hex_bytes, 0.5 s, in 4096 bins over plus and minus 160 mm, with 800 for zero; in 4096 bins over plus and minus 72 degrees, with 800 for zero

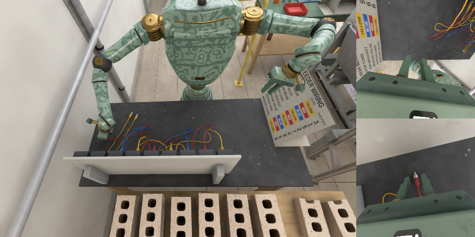R -525 923 436, -50 87 -2, -1 2 100, 29. L 369 656 519, -34 94 2, -94 -34 5, 26. Base. Camera 969, -6 86 51, 100 7 0

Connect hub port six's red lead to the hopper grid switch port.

7387F593C8007FF7F8BC1800800800800800800C2A800800800
